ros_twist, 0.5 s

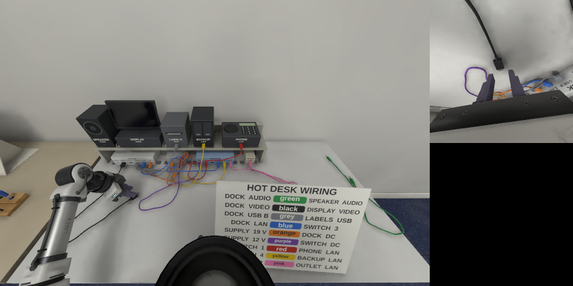R 562 361 46, 27 -27 -93, 71 70 0, 31. Base. Head 0 43. Camera 253 0 620, 73 0 -68, 0 -100 0

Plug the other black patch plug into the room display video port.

twist: {linear: {x: -0.011, y: 0.007, z: -0.063}, angular: {x: 0.00, y: 0.00, z: 0.07}}
gripper: {position: 0.031}
cmd_vel: {linear: {x: 0.000, y: 0.000}, angular: {z: 0.000}}
head: {pan: 0.00, tilt: 0.00}
